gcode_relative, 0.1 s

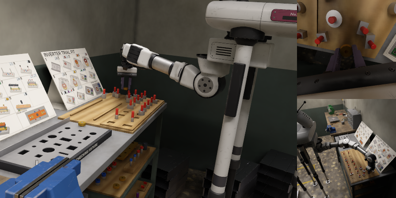R 813 -338 926, 0 -1 -100, 80 60 0, 28. Camera -31 1107 1294, 42 -87 -25, -89 -45 9

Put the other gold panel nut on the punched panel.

G91 G1 X-5.7 Y19.2 Z4.5 A0.1 B0.0 C3.1 S0.2
